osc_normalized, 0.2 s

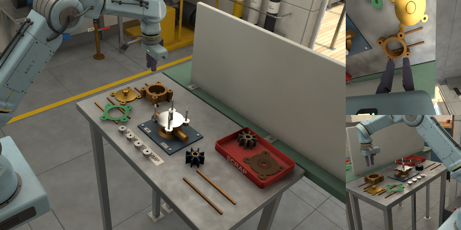R 658 56 129, -2 0 -100, 9 100 0, 19. Base. Camera 31 -811 717, 52 61 -60, 78 -63 4

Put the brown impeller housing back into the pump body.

[0.018, 0.043, -0.254, -0.010, -0.020, 0.103, 0.46, 0.000, 0.000, 0.000]
